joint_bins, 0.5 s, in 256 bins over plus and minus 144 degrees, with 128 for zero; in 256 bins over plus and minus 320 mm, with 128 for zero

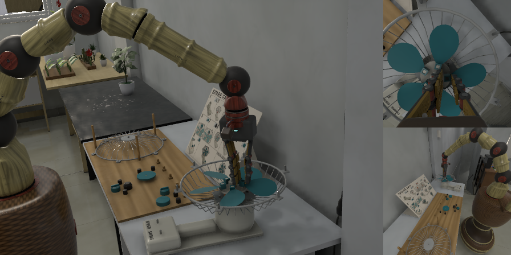R joints 24 31 23 71 3 54 -74, 673 -268 908, 4 3 -100, 75 -67 1, 20. Torso joints 169. Base. Camera 207 -1337 1476, 28 90 -33, 94 -32 -8

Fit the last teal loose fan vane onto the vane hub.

128 130 127 126 128 129 128 38 128 128 128 128
